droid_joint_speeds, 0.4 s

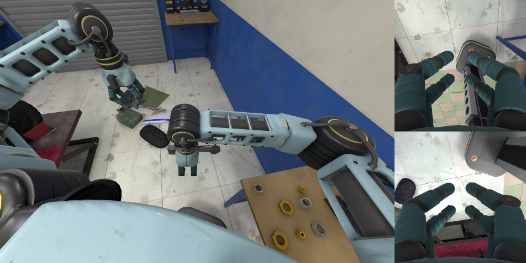R joints 81 -3 -88 105 -97 94 89, 276 108 1007, -1 1 -100, -95 -32 0, 14, tips 18 -15 131, 19 15 131, -19 15 131, -19 -15 131. L joints 108 82 -89 117 -79 105 -34, 387 357 1126, 0 0 -100, 35 -94 0, 16, tips 18 16 131, 19 -16 131, -19 -16 131, -19 16 131. Torso joints 756. Base. Camera 122 25 1446, 55 19 -81, 32 -95 0

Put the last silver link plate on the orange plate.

[0.25, 0.57, 0.21, 0.44, 0.37, 0.11, -0.17, 0.88, 0.000, 0.000, 0.000, 0.000, 0.000, 0.000, 0.000, 0.000, 0.000, 0.000, 0.000, 0.000, 0.00, -0.01, 0.00, 0.01, 0.00, 0.00, 0.01, 0.85, 0.000, 0.000, 0.000, 0.000, 0.000, 0.000, 0.000, 0.000, 0.000, 0.000, 0.000, 0.000, 0.002, 0.000, 0.001, 0.001]
